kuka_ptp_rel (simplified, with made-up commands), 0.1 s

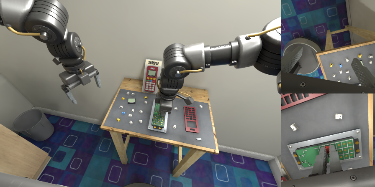R joints 103 4 -111 100 -68 10 99, 480 -36 43, 0 0 -100, -100 6 0, 8. L joints 130 39 -127 122 -66 20 47, 452 295 152, 0 0 -100, 86 -50 0, 110. Torso joints 608. Base. Camera 129 14 541, 67 11 -73, 17 -99 0

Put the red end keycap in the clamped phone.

R: PTP_REL {A1 -0.12, A2 -0.03, A3 -0.06, A4 -0.12, A5 0.03, A6 -0.07, A7 -0.09}
R: GRIP(5.5)
